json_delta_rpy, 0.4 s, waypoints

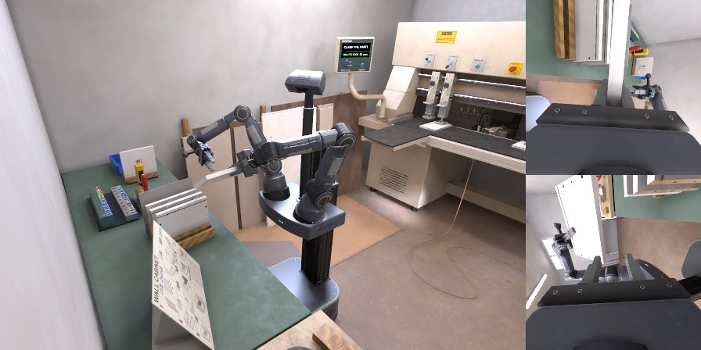R 421 -219 278, 0 96 -29, 0 -29 -96, 45. L 446 41 349, 43 -72 -55, 4 -59 81, 18. Base. Camera 1053 1188 946, -50 -75 -43, -83 56 -1

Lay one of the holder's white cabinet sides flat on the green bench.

{"right": {"position": {"x": -0.2, "y": 56.3, "z": 50.4}, "rotation": {"roll": 11.2, "pitch": -0.1, "yaw": 0.0}}, "left": {"position": {"x": -29.3, "y": 3.2, "z": 4.4}, "rotation": {"roll": -26.3, "pitch": -1.7, "yaw": -0.8}, "grip": 0.00}}
